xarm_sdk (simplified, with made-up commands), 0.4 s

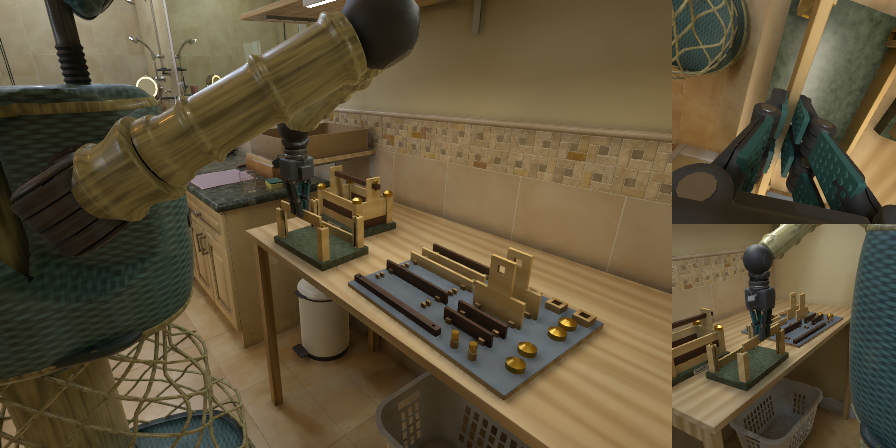R 481 146 144, 0 0 -100, 94 35 0, 7. Base. Camera 283 -859 491, 27 89 -36, 95 -30 -3
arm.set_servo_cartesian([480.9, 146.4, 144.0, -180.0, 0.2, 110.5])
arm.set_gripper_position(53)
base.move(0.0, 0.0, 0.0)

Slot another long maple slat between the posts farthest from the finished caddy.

arm.set_servo_cartesian([480.7, 146.2, 138.7, -180.0, 0.2, 110.5])
arm.set_gripper_position(0)
base.move(0.1, 0.0, 0.0)
